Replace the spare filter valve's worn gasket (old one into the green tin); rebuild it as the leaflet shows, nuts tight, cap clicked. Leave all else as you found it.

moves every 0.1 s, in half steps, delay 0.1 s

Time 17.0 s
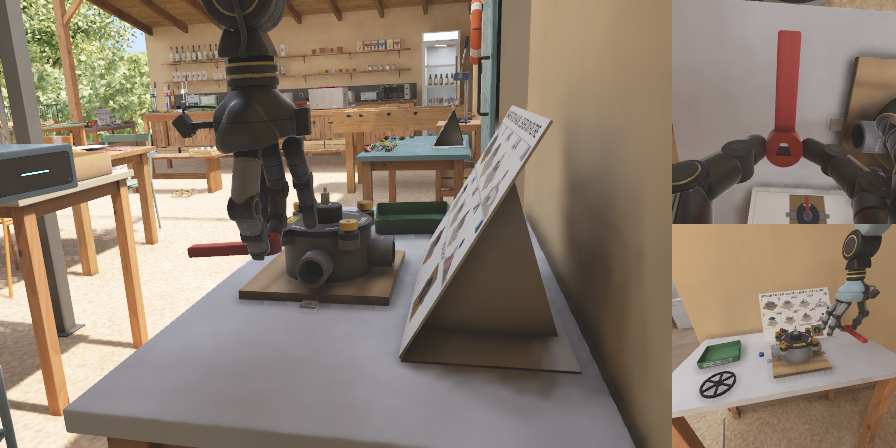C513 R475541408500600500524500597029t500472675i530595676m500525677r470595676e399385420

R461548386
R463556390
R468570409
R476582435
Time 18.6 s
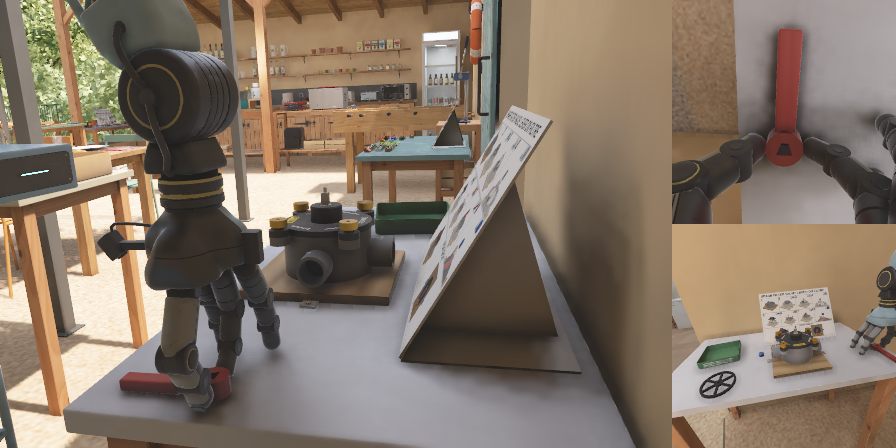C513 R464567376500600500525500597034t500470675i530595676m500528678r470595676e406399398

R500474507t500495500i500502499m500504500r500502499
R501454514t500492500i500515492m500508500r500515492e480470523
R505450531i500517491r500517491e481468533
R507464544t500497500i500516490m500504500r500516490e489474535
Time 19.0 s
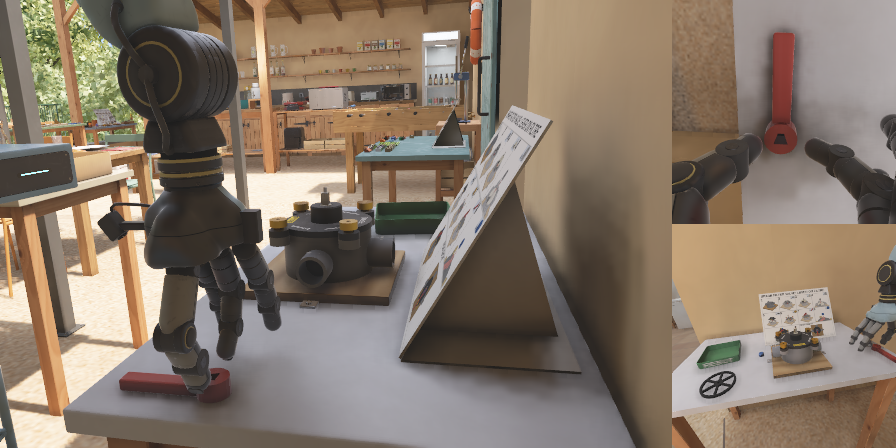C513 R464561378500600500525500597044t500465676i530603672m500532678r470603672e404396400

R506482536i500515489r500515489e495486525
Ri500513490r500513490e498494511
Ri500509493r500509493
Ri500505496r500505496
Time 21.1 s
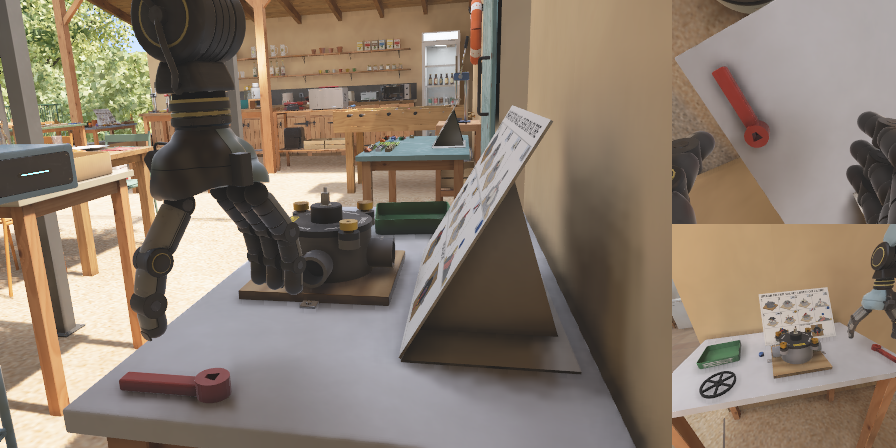C513 R466548389500600500573500568132t500421676i530578679m500576678r470578679e400387417

R507480551500582500500t500506500i500490500m500489500r500490500
R506482552500582500500t500507500i500489500m500489500r500489500
R506486552500582500500t500507500i500489500m500489500r500489500e509492568
R509488552502580501500t500508500i500489500m500489500r500489500e510494566
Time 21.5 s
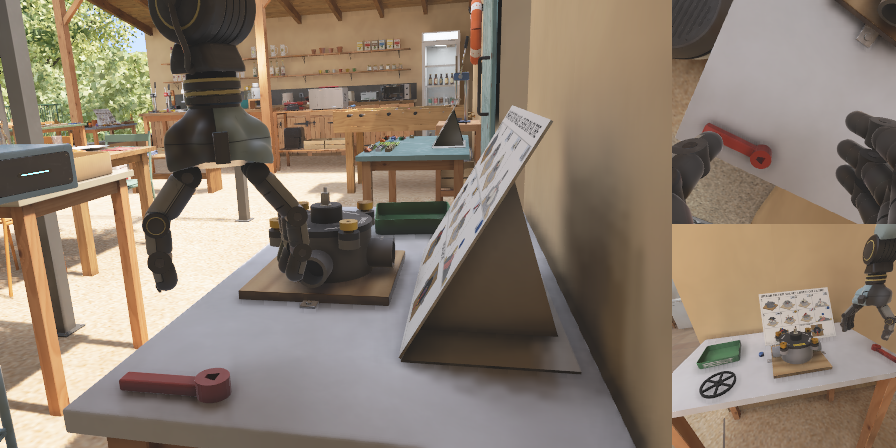C513 R467544398500600500599500517111t500428676i530566678m500562678r470566678e401384429

R510490554502580501500t500508500i500489500m500489500r500489500
R508490553500580500500t500509500i500488500m500488500r500488500
R508490553500582500500t500510500i500488500m500488500r500488500
R508488553500582500500t500510500i500488500m500488500r500488500
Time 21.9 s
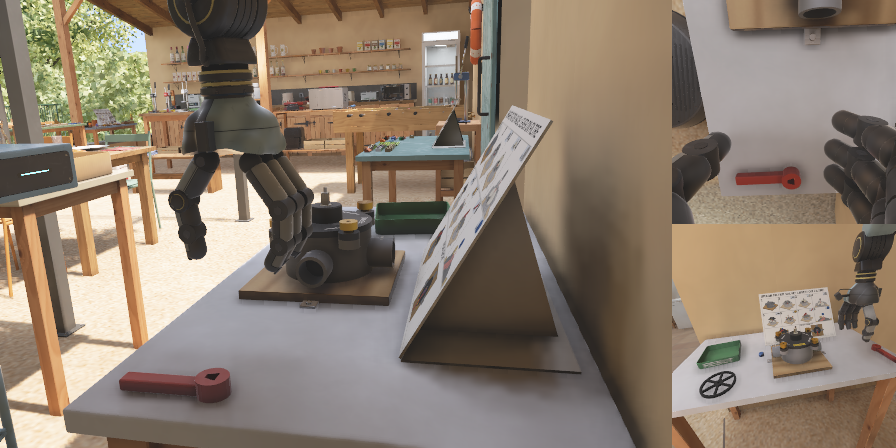C513 R469542409500600500592500461089t500437676i530552678m500549678r470552678e403383442

R508490553502582501500t500510500i500488500m500488500r500488500
R508490553500580500500t500510500i500488500m500488500r500488500
R506490552500580500500t500510500i500488500m500495500r500488500
R506490552500582500500t500511500i500495500m500495500r500495500
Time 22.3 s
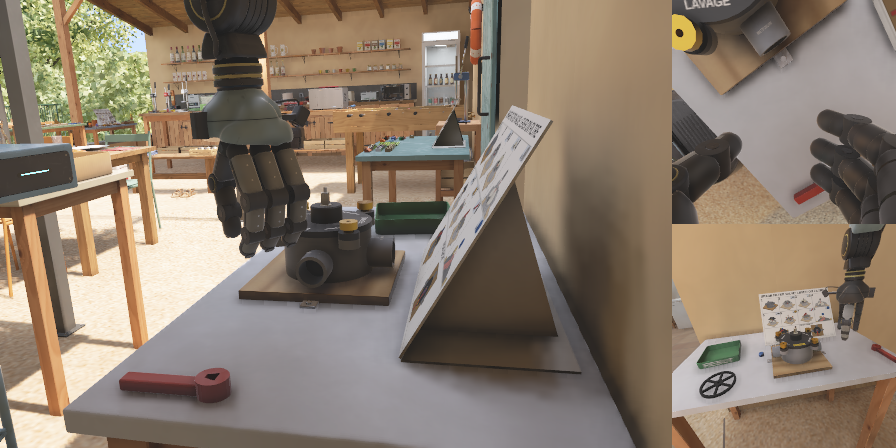C513 R471540420500600500555500417064t500448676i530538678m500535678r470538678e402383454

R508490553501582498500t500512500i500495500m500496500r500495500
R508490553501582498500t500512500i500497500r500497500
R508488553502582501500t500512500i500497500m500498500r500497500
R508488553502582501500t500503499i500497500m500498500r500497500
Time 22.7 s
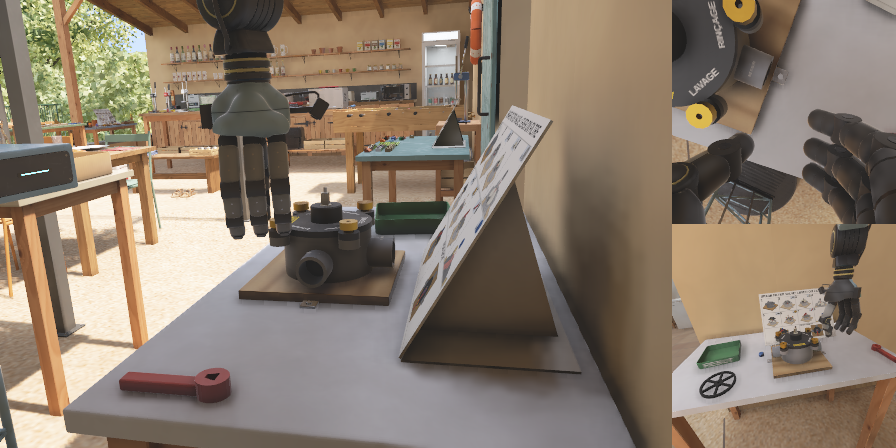C513 R472537431500600500501500400046t500460676i530530678m500529678r470530678e401383466

R508490553500580500500t500509497i500494499m500495499r500494499e493512568
R506490552500580500500t500503500i500499500m500501500r500499500
R508490553500582500500t500505499i500499499m500499499r500499499
R509490552500582500500t500501501i500503500m500503500r500503500
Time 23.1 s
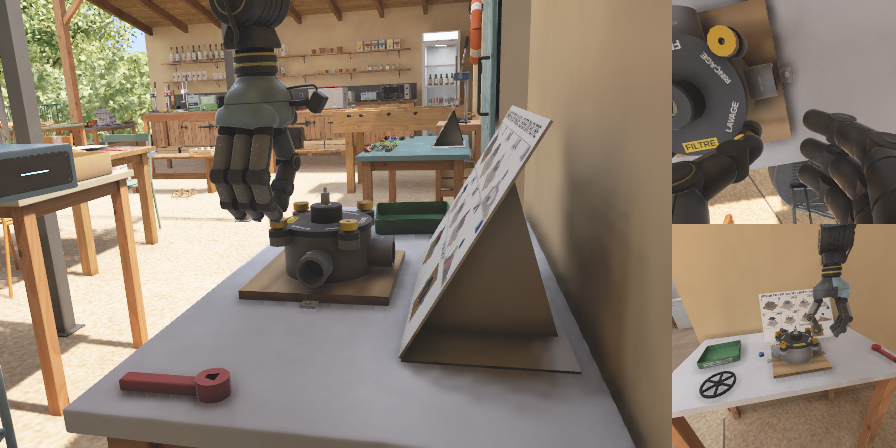C513 R474535441500600500446500416034t500469675i530526678m500526678r470526678e400385479

R508490553500580500500
R506492541500564500500
R504496521502534501500
hold
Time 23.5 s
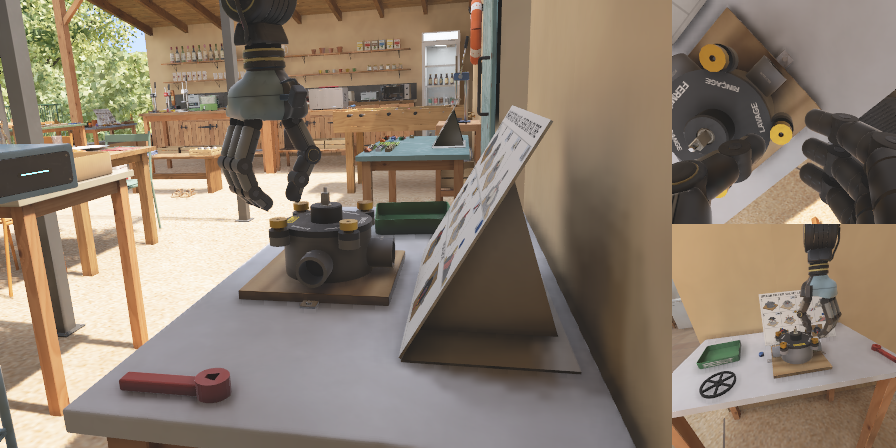C513 R476533451500600499411500455036t500469676i530528678m500528677r470528678e397388491

hold
hold
R502516501
R504534500
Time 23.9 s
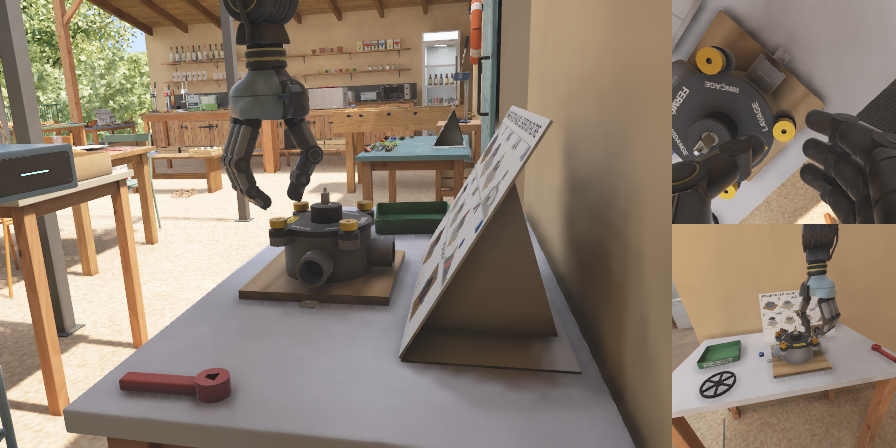C513 R476533452500600500409500459036t500469676i530529678m500529677r470529678e398388492

R503542502
R502536501
R498526499
R498520499
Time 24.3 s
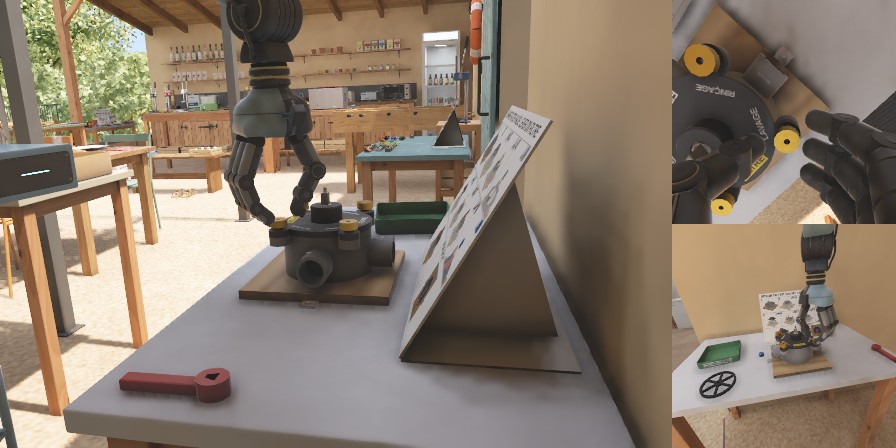C513 R476540452499600500409499459036t500469676i530529678m500529677r470529678e402392492

hold
hold
hold
hold
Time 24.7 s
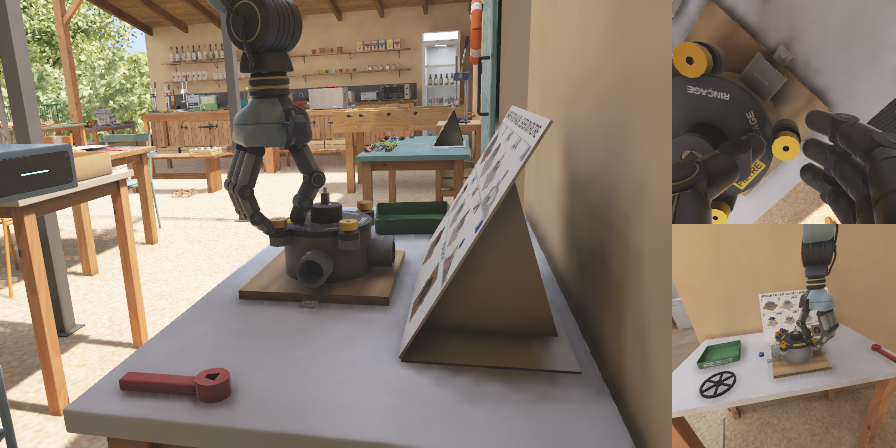C513 R476543452500600500409500459036t500469676i530529678m500529677r470529678e404392492

R502502501t500502500i500499500r500499500
R504502500498498499500t500505500i500496500m500496500r500496500
R504502500498496499500t500508500i500492500m500493500r500492500
R500500500500494500500t500510500i500490500m500490500r500490500
Rt500507500i500493500m500500501r500493500
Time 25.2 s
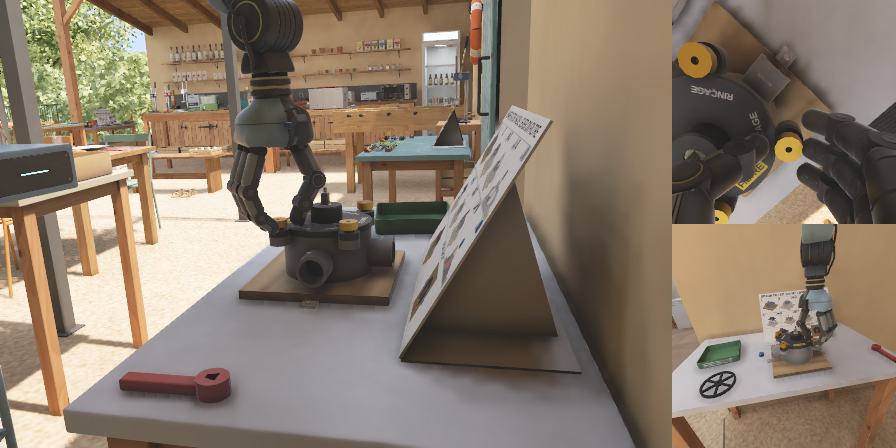C513 R477543452500600499410500457029t500474676i530524678m500527678r470524678e404393493

R500502500500496500500t500503498i500501499m500498499r500501499
R502502501500496500500t500508495i500500498m500495497r500500498
R500500500500490500500t500516492i500495497m500488496r500495497
R499500502500460500500t500516493m500488496
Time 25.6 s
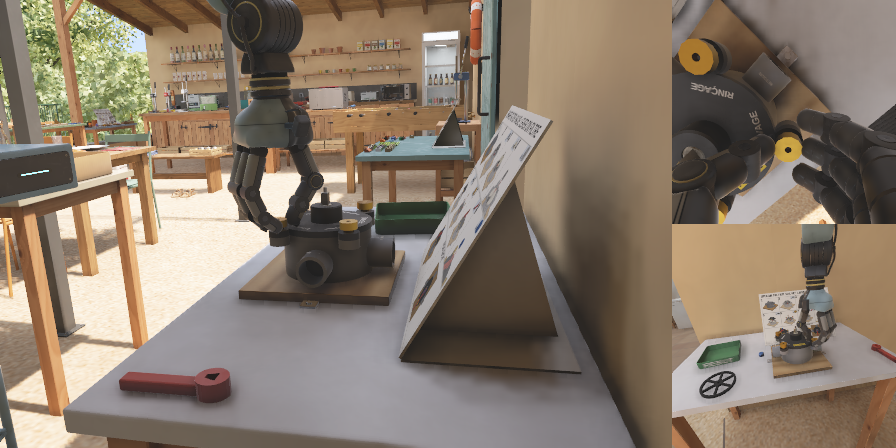C513 R477543452500600500411500455023t500480674i530520676m500526678r470520676e404392492

R498498503500424500500t500516493i500493498m500486496r500493498
R497498501500400500500t500515494i500495499m500484496r500495499e497480454
R496498500500398500500t500515494
R496498500500430500500m500483495
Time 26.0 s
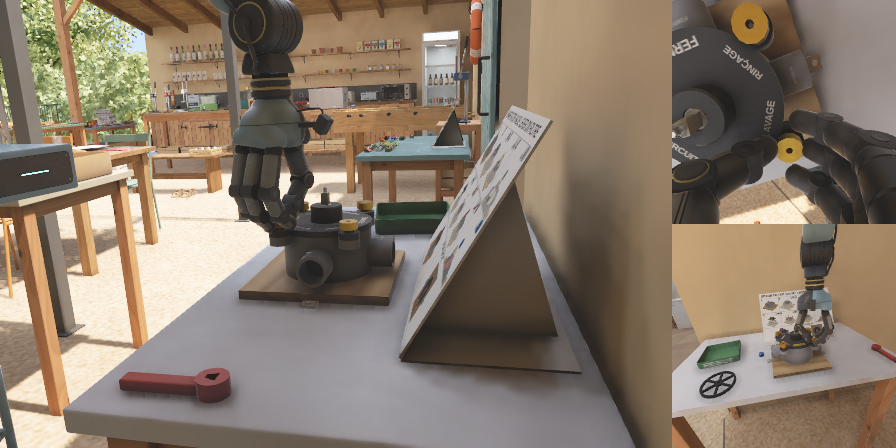C513 R477543453500600500446500416021t500482673i530513674m500527678r470512674e404390486

R497498498501470498500t500516494i500498500m500482495r500498500
R499498497501494498500
R499498497
Rt500516493i500499500m500481494r500499500
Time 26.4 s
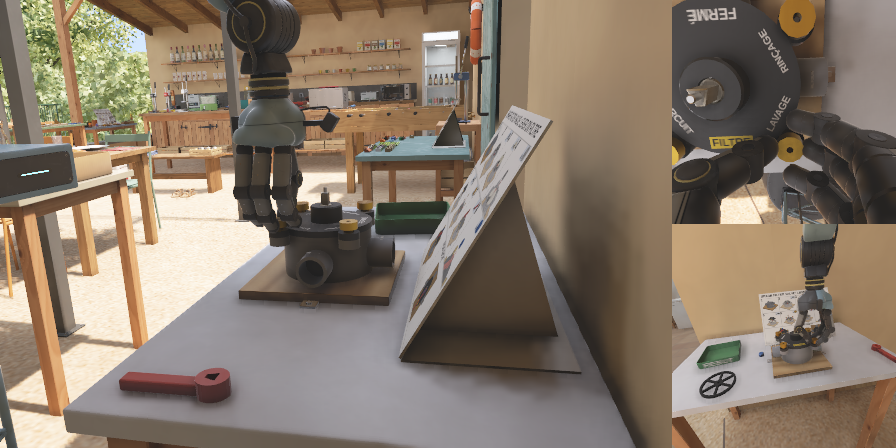C513 R476543453500600500466500406021t500483674i530511674m500527678r470510674e403388482

R498498496500482500500t500514494m500482495
R498498496500442500500t500512496i500501501r500501501
R496498495500406500500t500510496i500502501m500484496r500502501
R496498495500392500500t500510497
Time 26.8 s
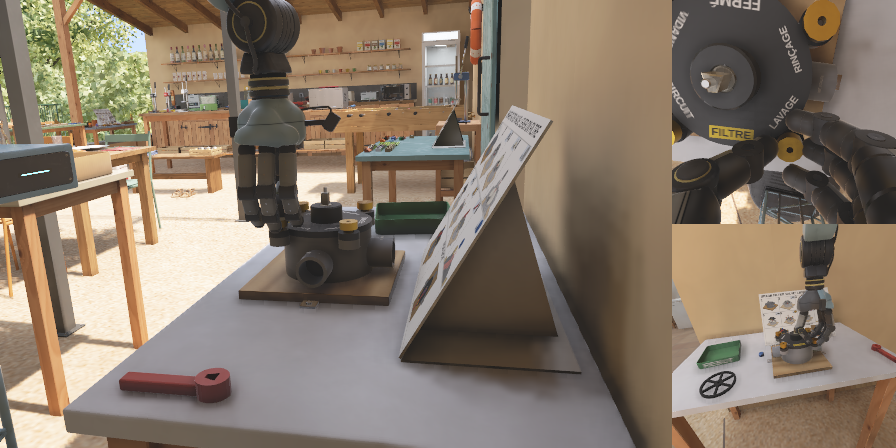C513 R476543453500600500491500400021t500482674i530511675m500527678r470510675e403387480

R496498495500390500500t500510496i500502501m500486496r500502501
R498498496500390500500i500502501r500502501
R499498495500390500500t500510496
R499498495500390500500
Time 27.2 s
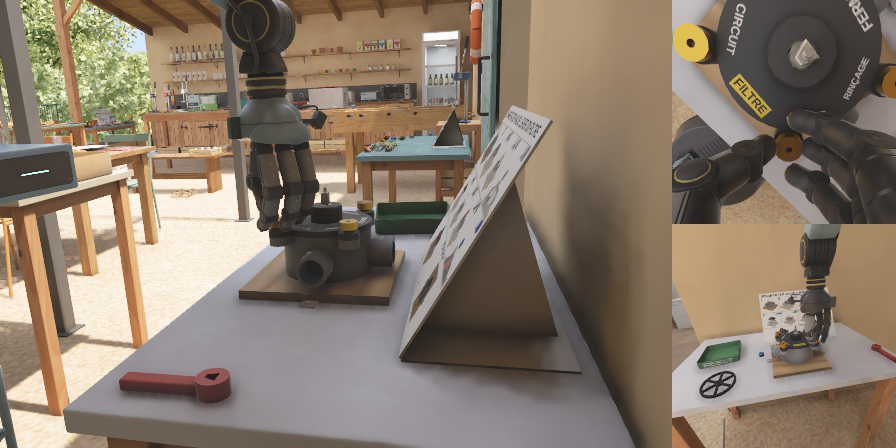C513 R475543453500600500563500422022t500481675i530513676m500526678r470513676e402385469

R500498496500390500500
R501498494500390500500
R501500494500390500500
R503500495500390500500e501498459
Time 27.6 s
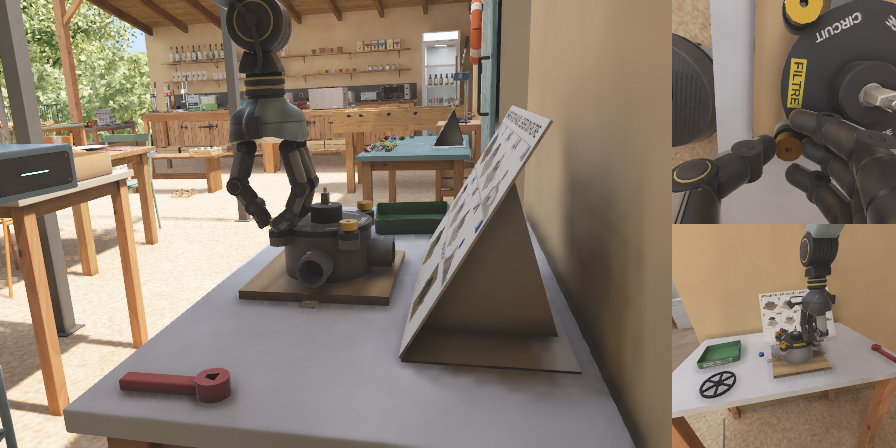C513 R475543452500600500599500488022t500481675i530513676m500526678r470513676e402383459

R503498495500390500500
R505500496500390500500
R505500496500390500500
R504500498500390500500
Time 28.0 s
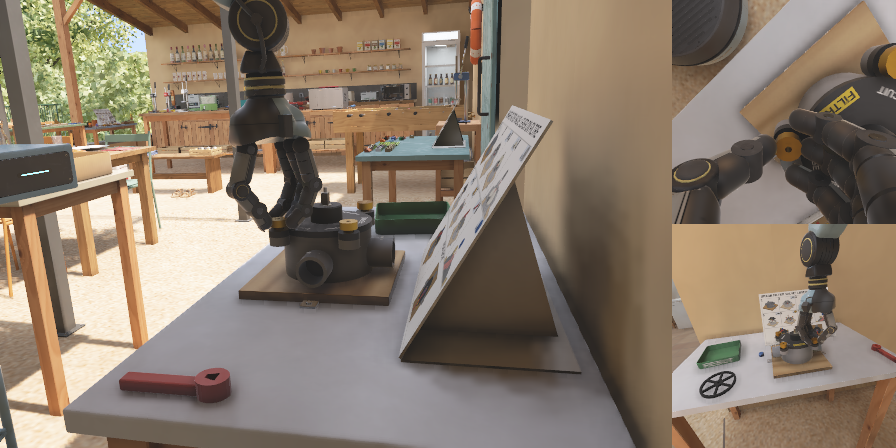C513 R475543451500600500580500560022t500481675i530513676m500526678r470513676e402383450

R505500499500390500500
R505498499500390500500
R504500500500390500500
R504500500500390500500
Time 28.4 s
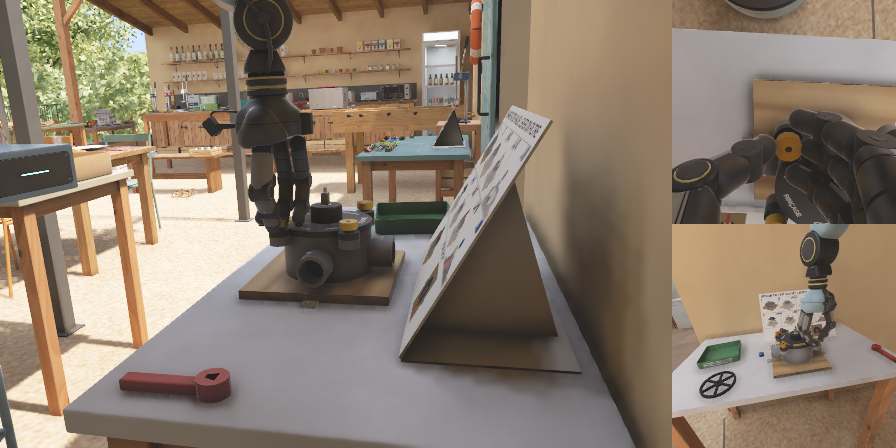C513 R475543451500600500515500599022t500481675i530513676m500526678r470513676e403384441

R503500502500390500500
R503500502500390500500t500509497
R502500504500390500500
R502500504500406500500e503508464
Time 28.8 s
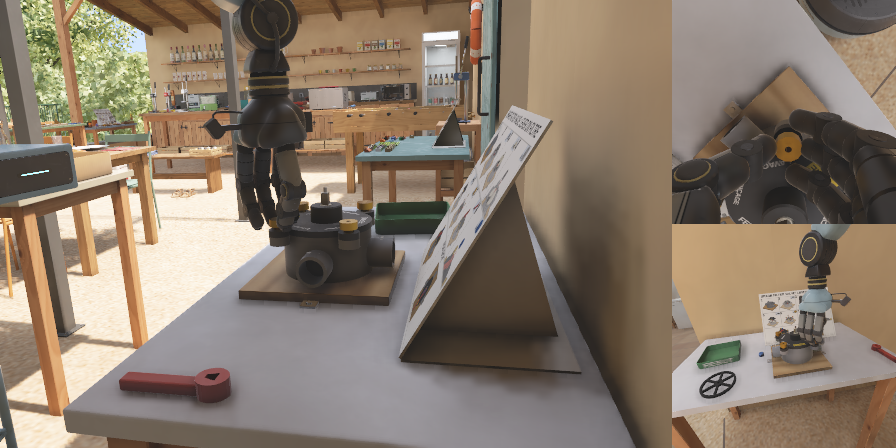C513 R476543451500600500442500581022t500481675i530513676m500526678r470513676e404385431

R501500503501446498500
hold
hold
Rt500509497m500488497
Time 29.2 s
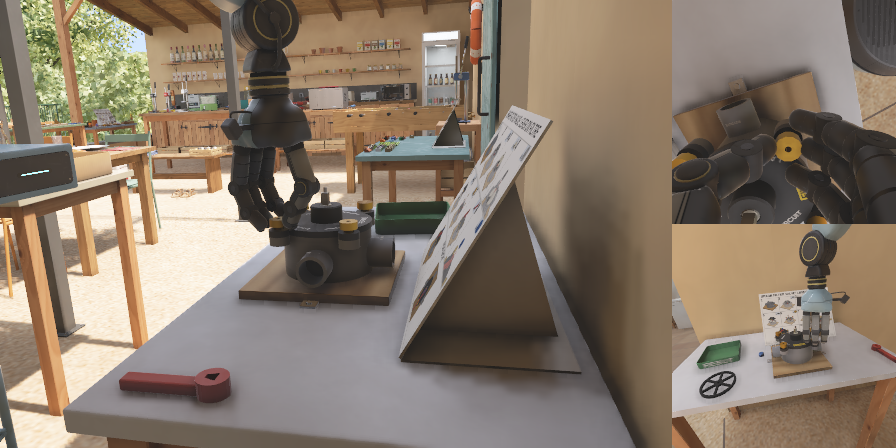C513 R477543451500600500418500557022t500481675i530513676m500526678r470513676e404387426

R499500502500510500500t500504499m500495499
R497500501500546500500t500499500m500501500
R497500501500584500500i500501500r500501500
R497500501500606500500t500499500i500502500m500501500r500502500
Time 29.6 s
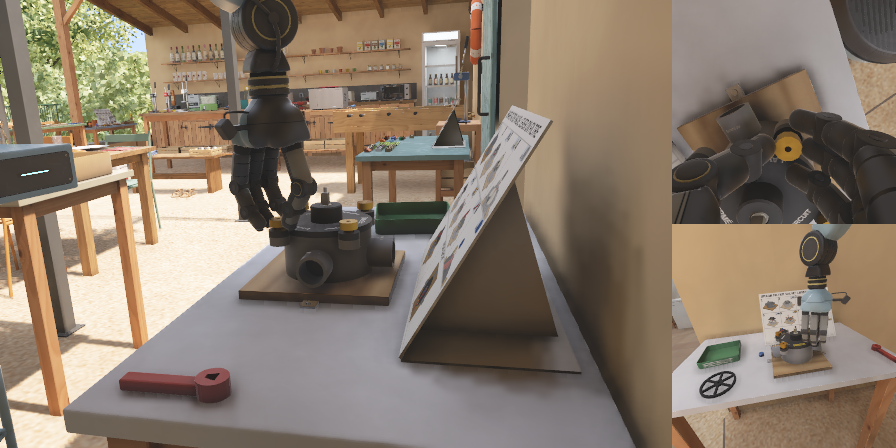C513 R476543451500600500431500572024t500479676i530513676m500527679r470513676e404386427

R496500500502610501500m500501500
R496500500502610501500t500499499i500503500m500502500r500503500
R496500500500610500500t500494500i500508501m500506500r500508501
R497500501500608500500t500492500i500510502m500504500r500510502
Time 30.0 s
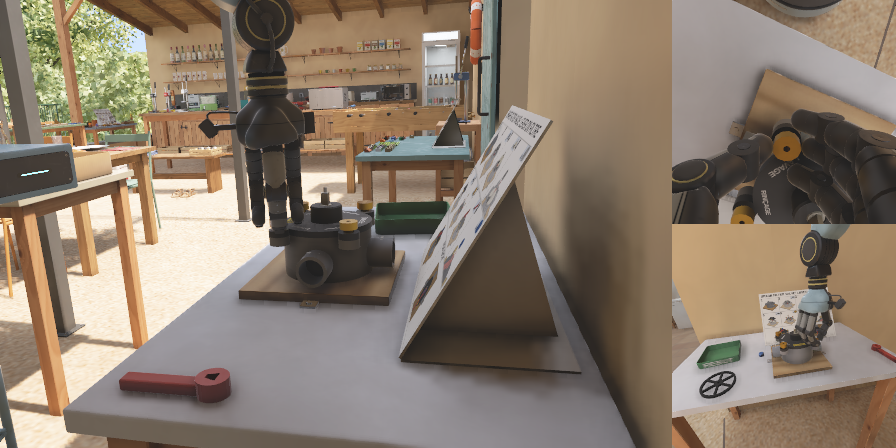C513 R476543451500600500500500600028t500477676i530516676m500528679r470516676e403384436

R497498501500606500500t500492500i500509502m500504500r500509502
R500500500500606500500t500496500i500506501r500506501
R499500502500608500500t500499500i500504501m500500499r500504501
R499500502500608500500m500498499
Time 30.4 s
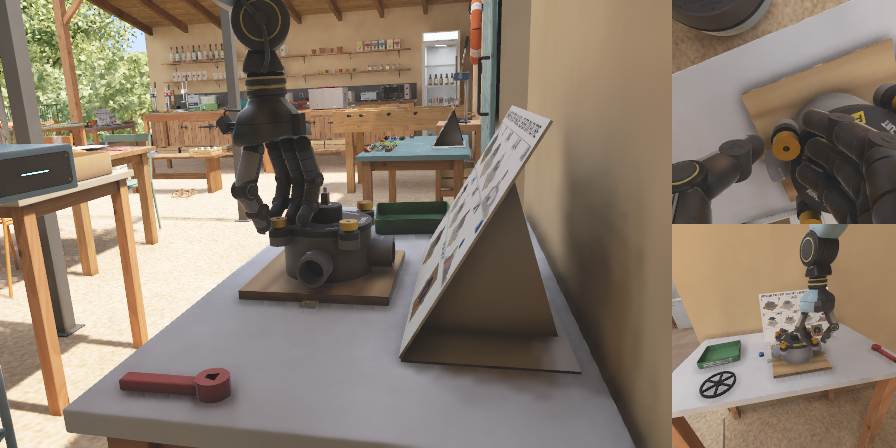C513 R475543451500600500568500573040t500470676i530526678m500532679r470526678e403383446

R497498501502606501500m500498500
R499500502502606501500m500498500e498500550
R499500502500606500500m500497500
R501500503500606500500m500497500
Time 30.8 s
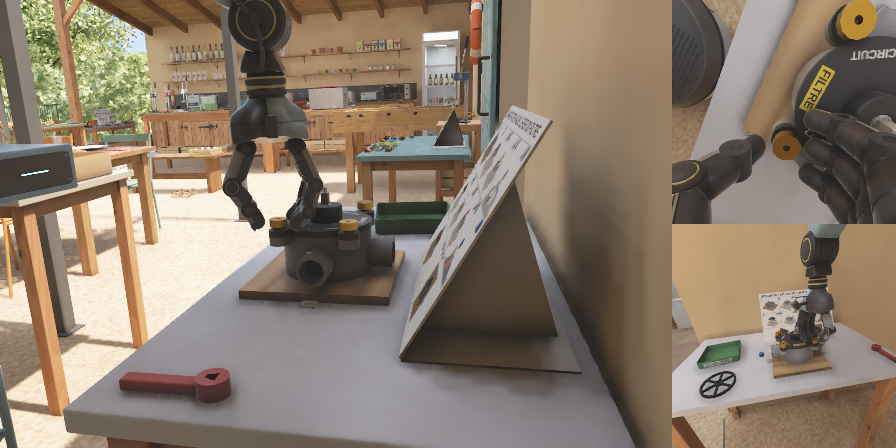C513 R475543452500600500600500506037t500470676i530527678m500530678r470527678e403383454

R501500503500606500500
R502500501500606500500
R501500503500606500500
R502500501500606500500
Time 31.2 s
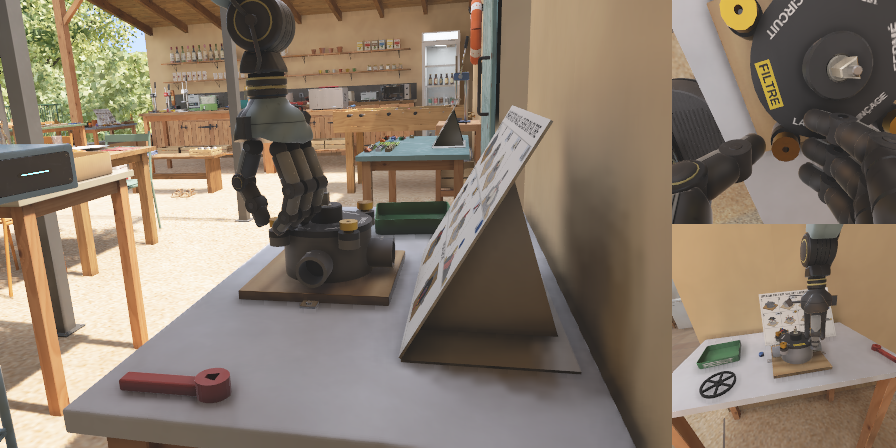C513 R475543452500600500577500437035t500470676i530527678m500528678r470527678e403384464

R502500501500608500500
R502500501500608500500
R502500501500606500500
R501500498500606500500
